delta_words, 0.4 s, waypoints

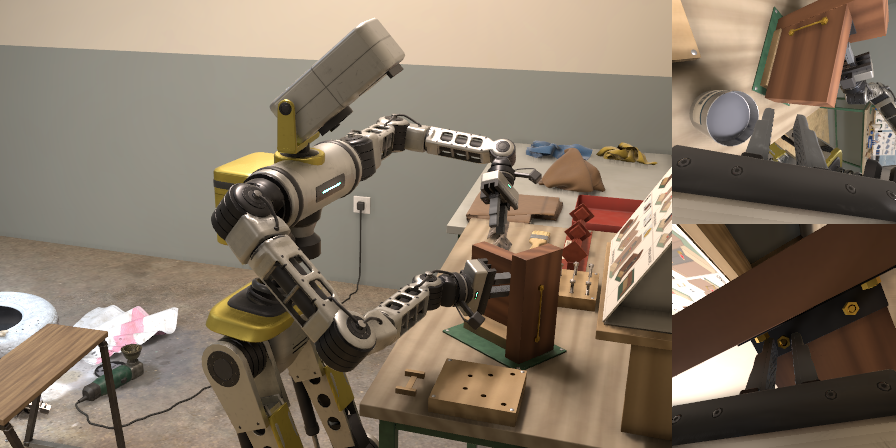R 372 697 1592, 94 7 35, -14 97 20, 18. L 378 660 1848, -17 64 -75, -57 -68 -45, 24. Base. Camera 1667, 0 33 94, 100 0 0

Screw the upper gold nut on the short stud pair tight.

R left 1 down 4 tipnear 36 tipright 26 L right 0 B500500500
